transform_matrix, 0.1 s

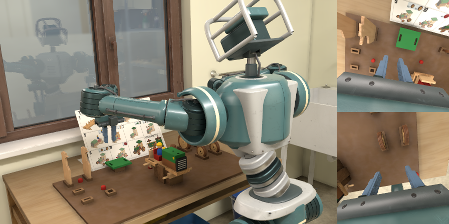R 378 -170 164, 0 0 -100, 1 -100 0, 62. L 542 286 186, 15 0 -99, 0 -100 0, 25. Base. Camera -710 852 640, 79 -55 -25, -58 -81 -4
right matrix: 1.000 0.006 0.003 0.378 0.006 -1.000 0.004 -0.170 0.003 -0.004 -1.000 0.164; gripper: 0.062
left matrix: 0.988 0.003 0.152 0.542 0.002 -1.000 0.001 0.286 0.152 0.000 -0.988 0.186; gripper: 0.025
base: 0.000 0.000 0.000

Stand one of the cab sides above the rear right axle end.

right matrix: 1.000 0.006 0.004 0.378 0.006 -1.000 0.006 -0.170 0.005 -0.006 -1.000 0.164
left matrix: 0.981 0.002 0.195 0.572 0.003 -1.000 -0.003 0.327 0.195 0.004 -0.981 0.184
